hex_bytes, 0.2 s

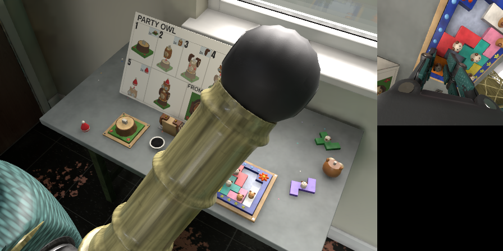R 111 892 620, 0 100 0, -34 0 -94, 27. Base. Camera 1709, 0 76 65, 100 0 0

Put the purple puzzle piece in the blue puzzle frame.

80480173D800800800C2B800800800
